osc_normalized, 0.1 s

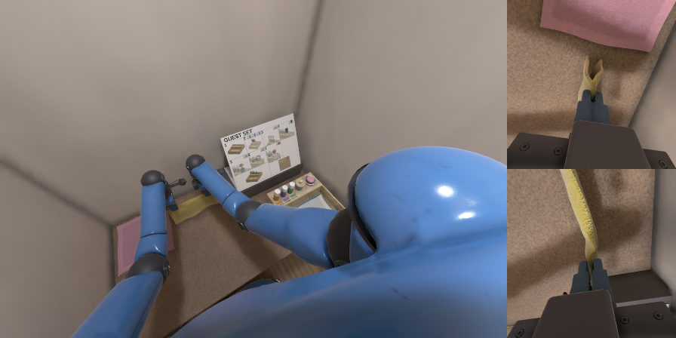R 616 -62 149, 0 0 -100, 100 -1 0, 8. L 615 102 148, 0 0 -100, 100 -1 0, 4. Base. Camera 96 -37 907, 55 -31 -77, -49 -87 0

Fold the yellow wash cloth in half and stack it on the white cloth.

[0.000, 0.000, 0.000, 0.000, 0.000, 0.000, 0.84, 0.000, 0.000, 0.000, 0.000, 0.000, 0.000, 0.97, 0.000, 0.000, 0.000]
